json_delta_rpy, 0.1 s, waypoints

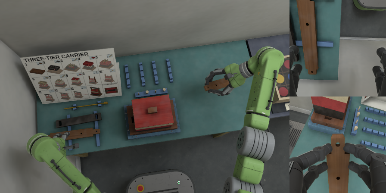R 554 -251 194, -7 66 -75, 96 25 13, 16, tips 18 -15 146, 18 17 146, -18 25 145, -18 -25 146. L 381 400 120, 0 0 -100, -100 -1 0, 126, tips 18 74 147, 18 -74 147, -18 -74 147, -18 74 147. Base. Camera 268 67 1235, 26 -3 -96, -14 -99 -1

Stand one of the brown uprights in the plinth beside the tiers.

{"right": {"position": {"x": -2.6, "y": 15.3, "z": 12.8}, "rotation": {"roll": 3.7, "pitch": 3.4, "yaw": -10.9}, "grip": 0.01, "thumb": {"thumb_x": 0.0, "thumb_y": 21.1, "thumb_z": -10.1}, "index": {"index_x": 0.0, "index_y": -32.3, "index_z": -16.5}, "middle": {"middle_x": 0.0, "middle_y": -32.8, "middle_z": -14.8}, "ring": {"ring_x": 0.0, "ring_y": 31.8, "ring_z": -13.6}}, "left": {"position": {"x": -0.5, "y": 0.1, "z": 0.3}, "rotation": {"roll": -0.1, "pitch": 0.0, "yaw": -0.5}, "index": {"index_x": 0.0, "index_y": -0.1, "index_z": 0.0}, "middle": {"middle_x": 0.0, "middle_y": -0.1, "middle_z": 0.0}}, "base": {"forward": 0.4, "left": -0.2, "turn_left": 0.0}}
